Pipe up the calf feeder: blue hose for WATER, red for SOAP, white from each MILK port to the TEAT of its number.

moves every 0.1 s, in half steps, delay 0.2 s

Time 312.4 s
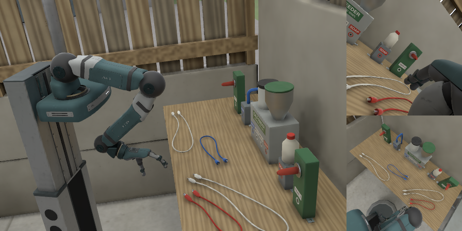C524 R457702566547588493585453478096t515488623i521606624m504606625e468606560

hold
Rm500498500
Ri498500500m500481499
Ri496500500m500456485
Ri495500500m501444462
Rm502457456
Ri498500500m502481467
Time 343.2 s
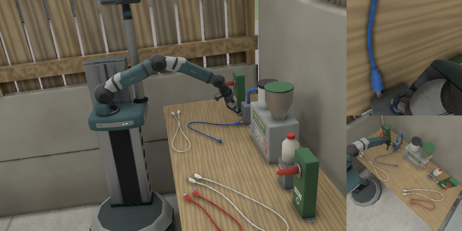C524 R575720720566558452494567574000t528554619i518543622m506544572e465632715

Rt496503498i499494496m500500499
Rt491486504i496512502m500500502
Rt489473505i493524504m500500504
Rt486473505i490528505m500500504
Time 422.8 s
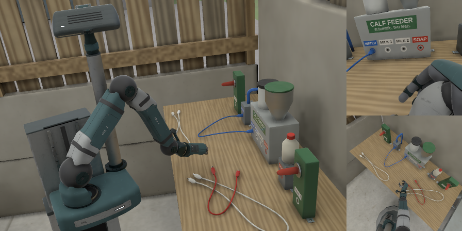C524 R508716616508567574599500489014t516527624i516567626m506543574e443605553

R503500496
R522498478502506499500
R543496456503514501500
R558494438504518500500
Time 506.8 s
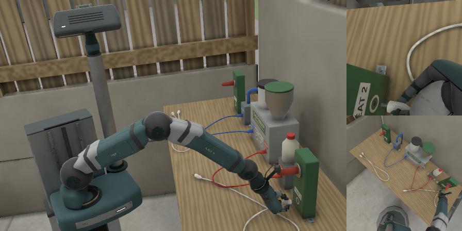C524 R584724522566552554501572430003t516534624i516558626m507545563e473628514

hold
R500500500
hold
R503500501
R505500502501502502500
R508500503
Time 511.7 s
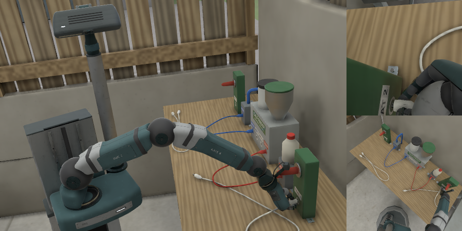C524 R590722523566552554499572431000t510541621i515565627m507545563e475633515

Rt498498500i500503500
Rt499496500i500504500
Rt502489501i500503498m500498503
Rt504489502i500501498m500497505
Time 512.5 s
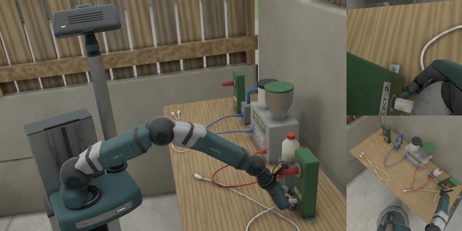C524 R590721524567552554500572431013t513528623i515570625m507543570e475632515

R477508494509512482500m500500502
R477510494509512482500t501500500
R479510495508510485500i500499500
R485506496505506488500
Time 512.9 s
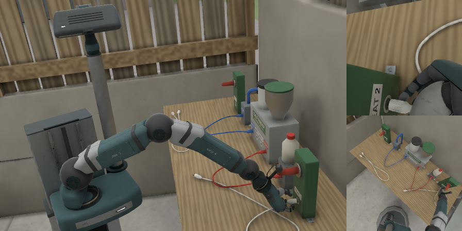C524 R586723523576540551504576435013t514527624i515567625m507543574e473628515

R493502499504504494500
hold
hold
hold
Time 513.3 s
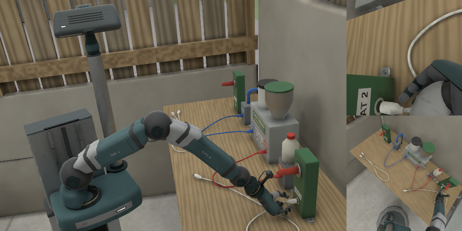C524 R584723522580534549506578437013t515527624i515567625m507543574e472627515

R498500501
R497500504t500504500i500496500
hold
Rt500504500
Rt500504500i500496500
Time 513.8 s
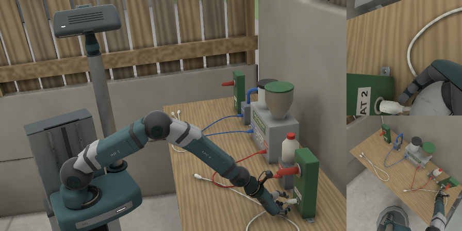C524 R584723523580534550506578438008t515531624i515563625m507543574e472626515

Ri500496500
Rt500504500i500496500
Rt500504500i500501500
Rt500504500
Rt501512496i502486495m500500499
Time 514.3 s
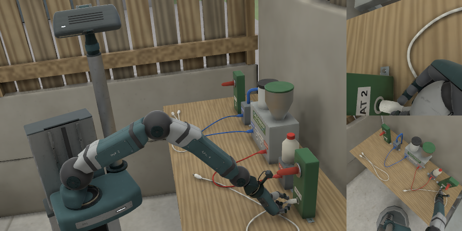C524 R584723523580534550506578438003t515534624i515561626m507543574e472626515

Rt503525489i505470487m500500497
Rt505535480i508461478
R502498499i508463479m500500497
R506498499t505535481m500500497
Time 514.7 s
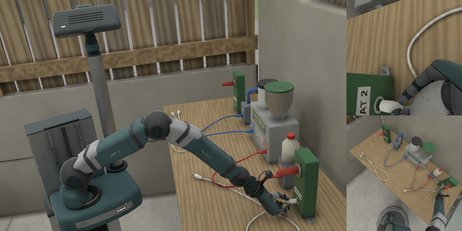C524 R584724523580534550505578438000t515537624i517559625m507543572e472626515

R509496500m500500497
R514494502m500500497
R520492504499498498500
R524490504m500500497
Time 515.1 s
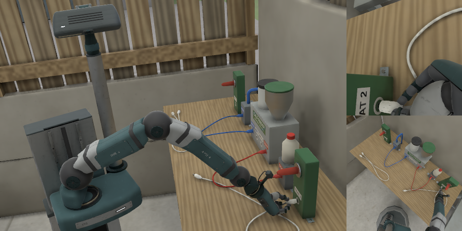C524 R584724522580535549505578437000t515537623i516559625m507543569e473627515

R529488506
R532486506
Rm500500497
hold
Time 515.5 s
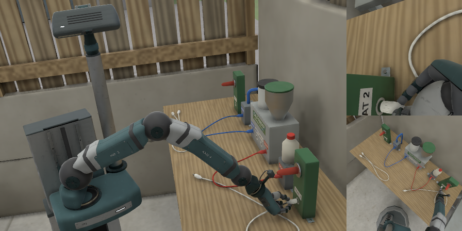C524 R586723522579535550505578437000t514537623i516559625m507544566e473628515

hold
R516494505m500501499
R511498504
R504502503
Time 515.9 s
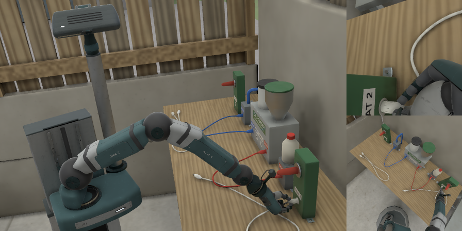C524 R586723522579536550504578437000t513538623i516559625m507544563e473628515

R499504503501500497500
R496506502
R496506500
R496506500t505536480
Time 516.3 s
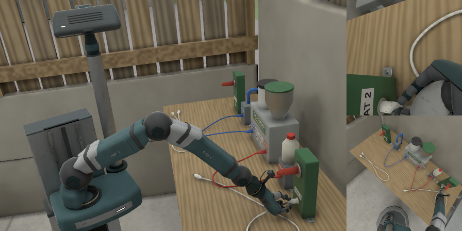C524 R585723522580534550505578437000t515537623i516558625m507544563e473627515

hold
hold
R500500500500500500500
hold
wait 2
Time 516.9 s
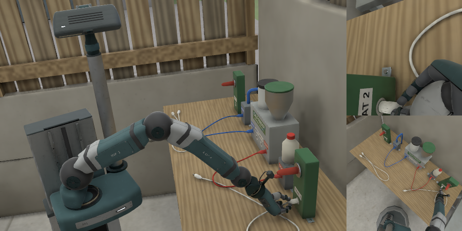C524 R585724522580534550506578437000t515536624i516558625m507544563e473627515

R500500500
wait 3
Rt502527488i505474488
R497502499t500508497i501492497
R496504500t500499500i500501500
Rt500497500i500503500
Rt500495500i500506500
Rt500492500i499509500m500498504
Ri499506500m500499507
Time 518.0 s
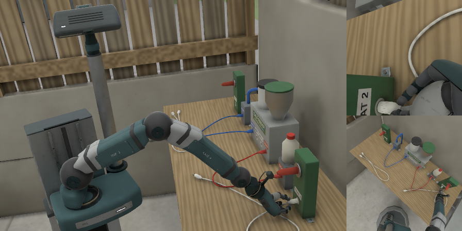C524 R585724522580534550506578437005t515532624i516561625m507545563e473627515

Rt500496500m500499505
R497498499m499500505
R488496493m499499503
R478492486500502500500m500499503
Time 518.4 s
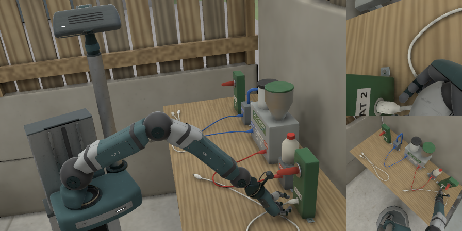C524 R585724522580534550506578437014t515526624i515567625m507543569e473627515

R465488484m500500502
R459484480500504500500m500501502
R454484478
R459486480500504500500m500501502
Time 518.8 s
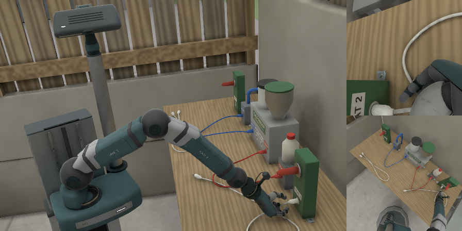C524 R579722519581534548505577437014t515526624i515567625m506542572e469621513

R476492487
hold
hold
hold
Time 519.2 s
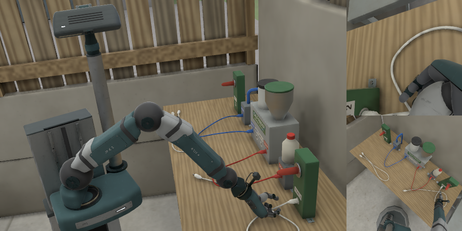C524 R572720516582534547504578437014t515526624i515567625m506543574e466617512

R489470501
R478440500
R464428500492492497500
R457438503484484495500
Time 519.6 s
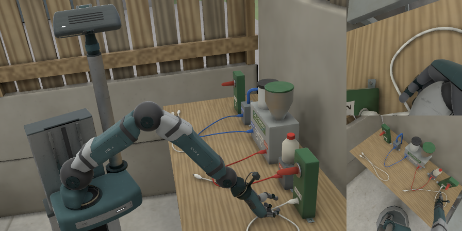C524 R570714516582534547504578437014t515526624i515567625m506543574e463612512

R456460506480480492500
R458482510478478491500
R461496511475476490500
R462500510475476490500
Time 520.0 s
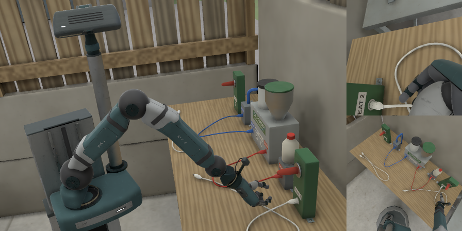C524 R561705516577536552515569430014t515526624i515567625m506543574e454602512

R462500510475476490500
R462500510473476491500
R462500510473478491500
R462500510475478490500
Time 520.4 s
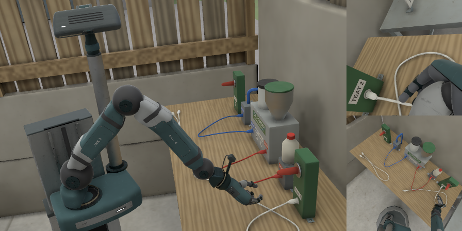C524 R552705519569542558535551421014t515526624i515567625m506543574e451600512

R461500511472478489500
R462498510472478489500
R462500510473480491500
R462500510473480491500
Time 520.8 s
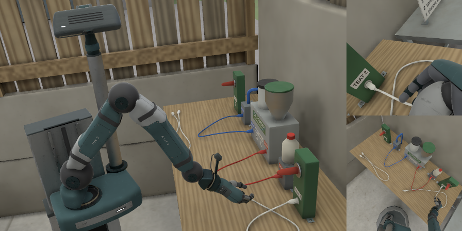C524 R543705520563549560552530420014t515526624i515567625m506543574e448597512

R462498510472480489500
R462498510472482489500
R464500509473482491500
R466500508473484491500
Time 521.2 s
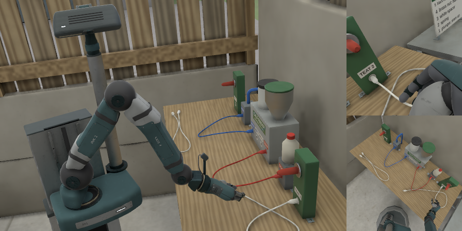C524 R536705522559556558563512423014t515526624i515567625m506543574e446596513

R470500508478486491500
R475500508481488494500
R485500505
R496500502497498499500
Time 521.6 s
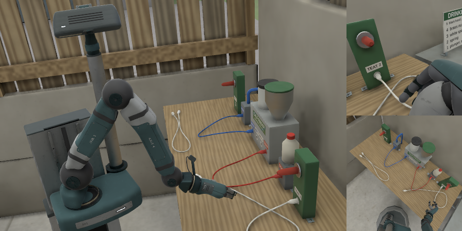C524 R528705523557563553572492431014t515526624i515567625m506543574e444595513

hold
hold
R498500501 B499500499
B494500490
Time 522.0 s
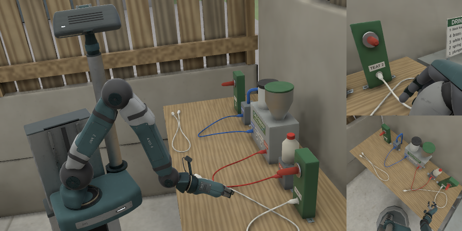C524 R528705523556564552573491432014t515526624i515567625m506543574e444595513

B485500473
R499498498 B475501455
B468502443
B466502441
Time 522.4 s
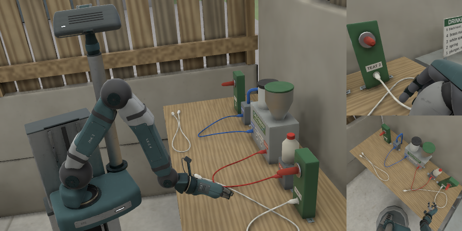C524 R525705518560564548568491427014t515526624i515567625m506543574e441595515

B468502446
B474501456
B484501472
B494500491
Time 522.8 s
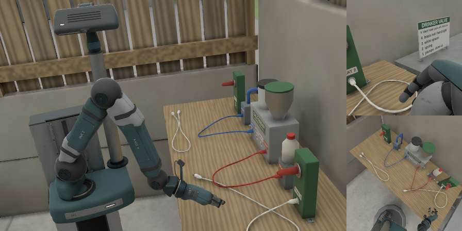C524 R516705509567564537555491417014t515526624i515567625m506543574e433595519

R502502499 B501500507
B503500521
B503500533
R499500503 B503500544
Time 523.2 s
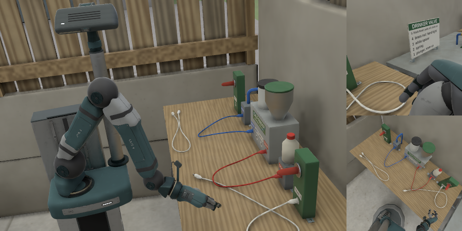C524 R516706511567564538555491417014t515526624i515567625m506543574e433595520

B504500553
B504500561
R501498502 B505501568
B505501573
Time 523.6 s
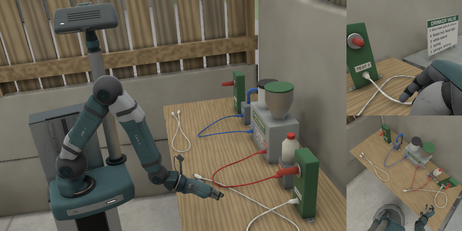C524 R520706528561564547566491425014t515526624i515567625m506543574e437595527

B506501576
B506501577
B506501576
B505501572
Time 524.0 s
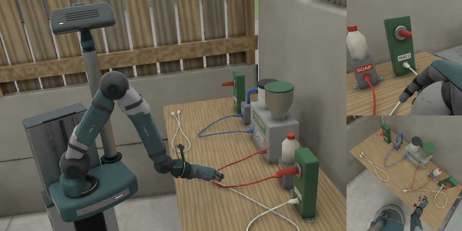C524 R521705557549564559581491442014t515526624i515567625m506543574e440595538

B505501567
B504501561
B504501552
R499500498 B503500542
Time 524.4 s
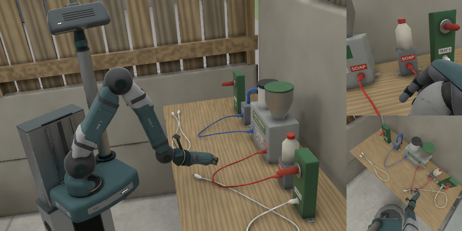C524 R516705587534564569592491462014t515526624i515567625m506543574e441595548

B502500530
B501500518
R500500500 B500500508
R501500497
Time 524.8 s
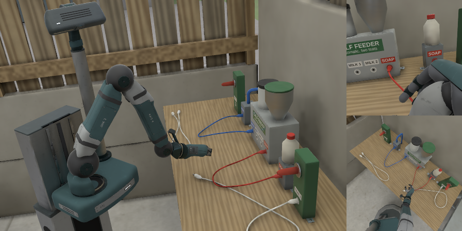C524 R512705598528564572595491471014t515526624i515567625m506543574e441595552

hold
hold
R500500500498500501500
R497500499490494498500
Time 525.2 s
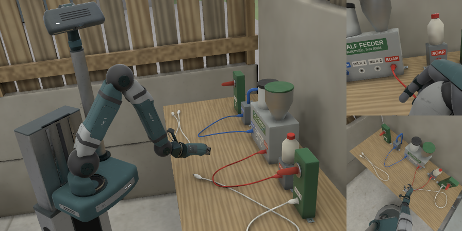C524 R511705599527564572595491472014t515526624i515567625m506543574e441595552

R495502498480490496500
R490504498473486495500
R490502498469482495500
R489502496469480495500
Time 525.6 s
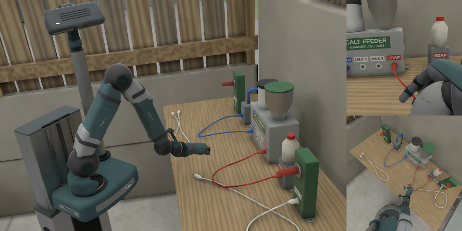C524 R510706598523574563597485482014t515526624i515567625m506543574e439593552

R489504496469480495500
R490504498469480495500
R490504498469478495500
R490504498470478497500
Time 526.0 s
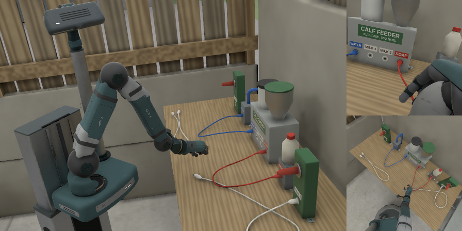C524 R508708597519585549598480498014t515526624i515567625m506543574e436591550

R490504498471478496500
R490504498471478496500
R490504498471476496500
R490504498471476496500
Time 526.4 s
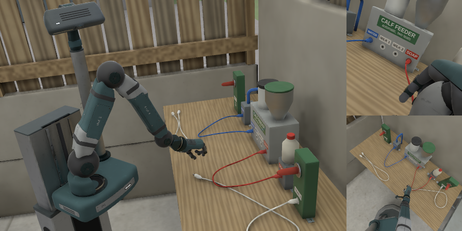C524 R505709596515594532596478519014t515526624i515567625m506543574e434590550

R488506499471476496500
R488506499472474498500
R488506499474474497500
R490506498474474497500
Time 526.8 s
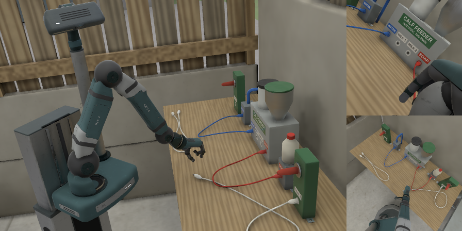C524 R503710594513598514589483541014t515526624i515567625m506543574e432589549

R490506498474474497500
R488506499476472496500
R488506499476472496500
R490508498479476497500
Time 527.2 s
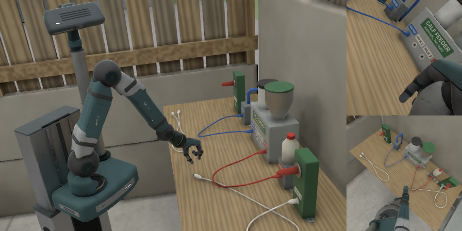C524 R500712593515599495577491563014t515526624i515567625m506543574e431589550

R492512497481478498500
R493522499486484498500
R493530499491488500500
R497522499
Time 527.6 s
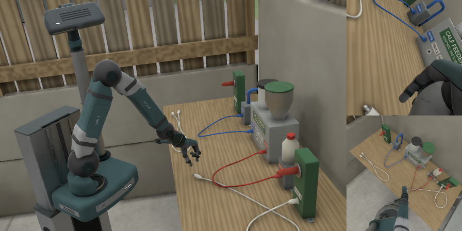C524 R499715592518597486567498574014t515526624i515567625m506543574e432589551

R500508500
R500500500500500500500
hold
R500504500
R508524498
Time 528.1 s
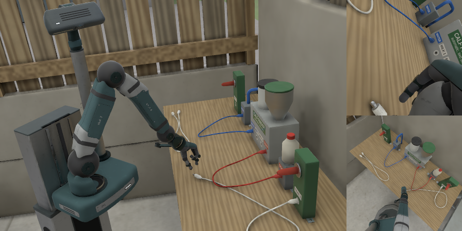C524 R499718592518597484565500576014t515526624i515567625m506543574e434591552

R515544499500502500500
R515554499
R511550499500502500500
R504542500
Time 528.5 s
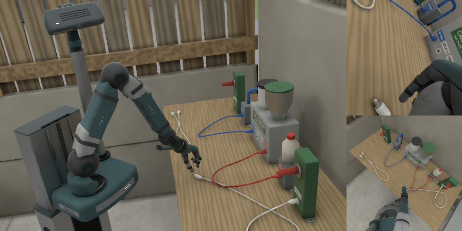C524 R501726592518597484566500575014t515526624i515567625m506543574e441595556

R503532501
R500518500
hold
hold
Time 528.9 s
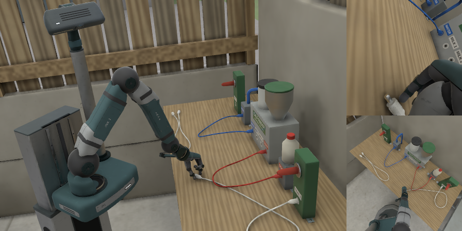C524 R502733592518597484567500575014t515526624i515567625m506543574e446600559

Rt501505499i501495499m500500499
Rt501506499m500500497
Ri501495499
Rt500504499i500496499m500500497
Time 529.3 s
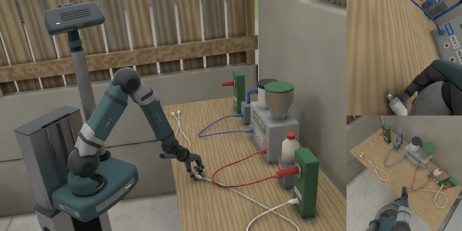C524 R502733592518597484567500575008t516530623i516563624m507543572e446600559

Rt500505499i500495499m500500497
Rt499500502i499501502m500500503
Rt500499501i500502501
Rt500504499i501496499m500501502
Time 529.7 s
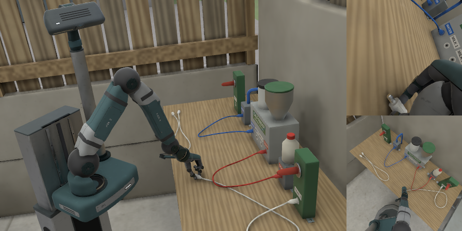C524 R502733592518597484567500575005t515532624i515562625m507543571e446600559

Rt501513496i502487496m500500497
hold
R500498500m500500497
Rt501512497m500500497
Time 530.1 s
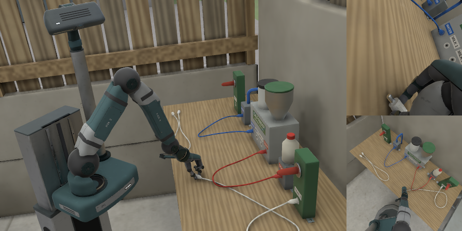C524 R502733592518597484567500575003t515534623i516560625m507543570e446600559

Ri502489496m500500497
Ri502488496m500500497
Rt501513496m500500497
Rm500500497
